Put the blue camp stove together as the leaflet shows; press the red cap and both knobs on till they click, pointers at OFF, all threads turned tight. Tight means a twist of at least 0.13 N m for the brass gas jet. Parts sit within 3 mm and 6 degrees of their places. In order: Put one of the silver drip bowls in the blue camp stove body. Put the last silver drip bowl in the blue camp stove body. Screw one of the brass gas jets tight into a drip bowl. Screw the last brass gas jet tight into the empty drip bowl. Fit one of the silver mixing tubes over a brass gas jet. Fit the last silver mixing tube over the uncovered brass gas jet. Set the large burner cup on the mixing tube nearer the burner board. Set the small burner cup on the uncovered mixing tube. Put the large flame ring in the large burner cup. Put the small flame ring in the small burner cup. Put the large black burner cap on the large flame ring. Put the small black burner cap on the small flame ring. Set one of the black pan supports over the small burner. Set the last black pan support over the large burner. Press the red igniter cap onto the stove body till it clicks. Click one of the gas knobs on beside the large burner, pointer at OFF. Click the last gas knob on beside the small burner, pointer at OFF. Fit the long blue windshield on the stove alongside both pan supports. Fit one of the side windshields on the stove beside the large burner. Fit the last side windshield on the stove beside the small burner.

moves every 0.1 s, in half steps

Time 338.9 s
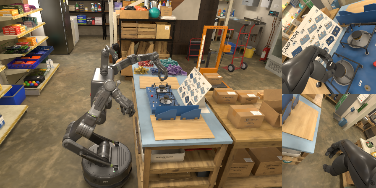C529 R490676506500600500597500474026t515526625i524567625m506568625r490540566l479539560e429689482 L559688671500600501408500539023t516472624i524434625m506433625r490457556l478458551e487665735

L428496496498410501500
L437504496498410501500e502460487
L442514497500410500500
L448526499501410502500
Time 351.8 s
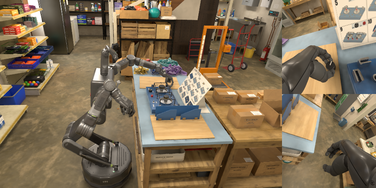C529 R490676506500600500597500474026t515526625i524567625m506568625r490540566l479539560e429689482 L589729717511594467405500469023t515471623i524433625m505433624r490460562l479460556e484670738

L501496502l500500498
L501486502r500500497l500500498
L497464499500498500500
L492436495500496500500i496517495m499517494r500499497l500499498
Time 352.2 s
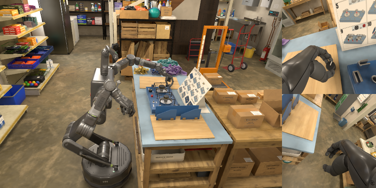C529 R490676506500600500597500474026t515526625i524567625m506568625r490540566l479539560e429689482 L588725717511594467405500468023t514471624i525433625m507433624r491460559l479460553e483669738

L481412484500492500500
L463398466500490500500e468444510
L446398448500488500500i497518494m499517493r499499499l500499499e461440512
L433412435501486502500e458446511
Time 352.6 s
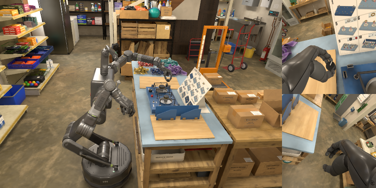C529 R490676506500600500597500474026t515526625i524567625m506568625r490540566l479539560e429689482 L581706709514594468408500462023t514471624i524433625m507432625r490458557l478459552e477660740

L425432421501484502500e463456508
L421446410500482500500r500499499e472462503
L421460403500482500500e484460493
L424468396499480503500
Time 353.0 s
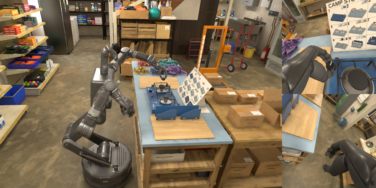C529 R490676506500600500597500474026t515526625i524567625m506568625r490540566l479539560e429689482 L565696692518594470413501450023t514471624i524433625m506432625r490458556l478459551e471652741

L428474392499480503500
L433482388501480502500
L440486384501482502500e540444441
L445486381499482503500e548438425
